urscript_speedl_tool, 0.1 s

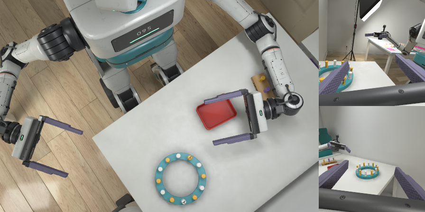R -285 1009 54, 94 7 -32, -33 16 -93, 128. L 161 1033 154, -97 7 -21, -23 -35 91, 128. Base. Camera 1221, -1 98 20, 100 1 0

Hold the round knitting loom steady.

speedl(in_tool([-0.010, 0.024, 0.065, -0.06, -0.09, 0.01]), a=5) # right
rq_move(6) # right
speedl(in_tool([-0.013, -0.024, 0.022, 0.23, -0.11, -0.02]), a=5) # left
rq_move(8) # left
set_base([0.000, 0.000, 0.00])
